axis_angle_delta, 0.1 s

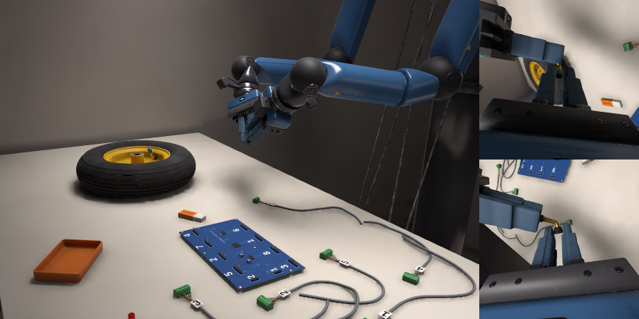R 551 -32 947, 21 68 -70, 62 -65 -44, 14. L 559 6 974, 22 -70 -68, 15 71 -69, 17. Base. Camera 992 959 1222, -37 -88 -29, -92 38 2

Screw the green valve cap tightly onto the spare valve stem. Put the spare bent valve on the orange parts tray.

right position: 0.0 0.0 0.0; gripper: 0.0
left position: 0.0 0.0 0.1; rotation: -0.22 0.71 0.67 26.7; gripper: 1.3
base: 0.0 0.0 0.0
